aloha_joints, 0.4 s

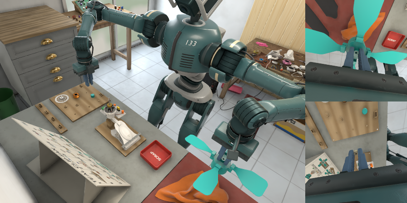R joints 108 63 -112 112 -84 81 -44, 420 -292 996, 0 1 -100, -100 -1 0, 11. L joints 117 81 -105 107 -82 100 -152, 386 415 1076, 0 -1 -100, 2 -100 1, 13. Torso joints 430. Base. Camera 821 459 1615, -58 -47 -67, -68 73 7
[2.033, 1.407, -1.829, 1.873, -1.431, 1.739, -2.656, 0.12, 1.889, 1.101, -1.963, 1.949, -1.467, 1.410, -0.765, 0.10, 0.430, 0.000, 0.000, 0.000]

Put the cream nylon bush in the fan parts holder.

[2.034, 1.406, -1.829, 1.873, -1.431, 1.740, -2.655, 0.00, 1.756, 1.222, -2.022, 1.862, -1.586, 1.282, -0.697, 0.00, 0.430, 0.000, 0.000, 0.000]
